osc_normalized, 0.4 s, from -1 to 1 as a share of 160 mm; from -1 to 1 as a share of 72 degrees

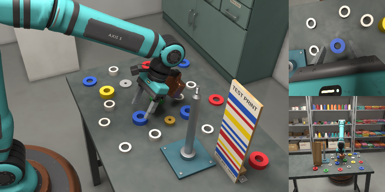R 527 -170 56, -45 0 -89, 0 100 0, 73. Camera 119 -851 812, 39 64 -66, 85 -52 1

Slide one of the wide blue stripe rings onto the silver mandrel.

[-0.001, 0.000, -0.093, 0.000, 0.000, 0.000, -0.33]
